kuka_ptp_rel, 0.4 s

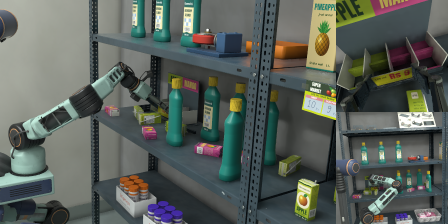R joints 70 61 110 114 -98 63 59, 629 -27 58, 78 1 -63, 0 -100 0, 89. Torso joints 41. Base. Camera -351 -1632 532, 52 82 -25, 85 -53 3

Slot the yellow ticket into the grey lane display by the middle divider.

PTP_REL {A1 -0.38, A2 0.22, A3 -0.95, A4 0.03, A5 -0.77, A6 -0.53, A7 0.39}
GRIP(87.4)
